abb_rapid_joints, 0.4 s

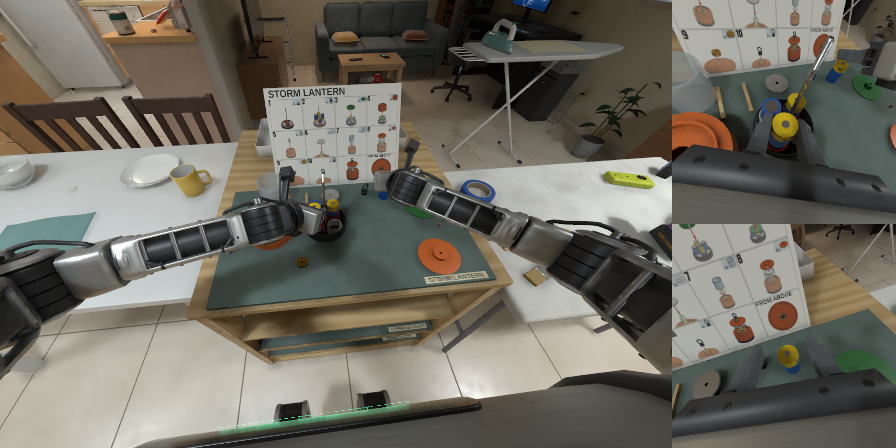R joints 45 37 -63 91 2 -58 -109, 617 -217 906, 84 -11 -53, -13 -99 0, 59. L joints 55 31 -83 106 15 -53 -120, 506 5 908, 68 -40 -61, -50 -87 0, 32. Torso joints 460. Base. Head -6 51. Camera 116 -8 1327, 63 -7 -78, -11 -99 0
T_ROB_R: MoveAbsJ [44.8,37.4,-63.0,90.9,2.1,-57.6,-108.9], vmax, fine, tool0;
T_ROB_R: g_MoveTo 59.2;
T_ROB_L: MoveAbsJ [54.6,30.9,-82.9,105.8,14.7,-53.1,-120.0], vmax, fine, tool0;
T_ROB_L: g_MoveTo 32.0;
Set_torso [460.1];
Set_base [0.0,0.0,0.0];
Set_head [-6.1,51.0];

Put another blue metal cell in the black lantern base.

T_ROB_R: MoveAbsJ [44.8,37.5,-63.0,90.9,2.1,-57.5,-108.9], vmax, fine, tool0;
T_ROB_L: MoveAbsJ [54.4,30.7,-83.0,105.4,14.5,-52.8,-120.1], vmax, fine, tool0;
T_ROB_L: g_MoveTo 0.0;
Set_base [-0.1,0.0,0.0];
